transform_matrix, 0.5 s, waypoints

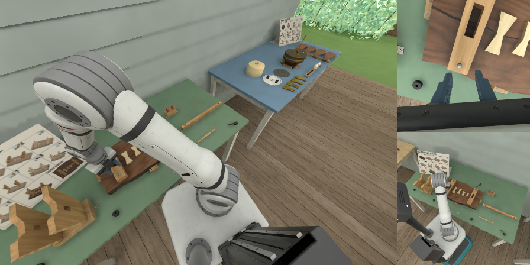R 392 377 143, 1 1 -100, 61 -79 0, 38. Base. Camera -11 116 777, 52 -27 -81, -46 -89 0
matrix: 0.794 0.607 0.011 0.392 0.607 -0.794 0.006 0.377 0.012 0.002 -1.000 0.143; gripper: 0.038
base: 0.000 0.000 0.000

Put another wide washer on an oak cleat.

base: -0.117 0.005 -0.085
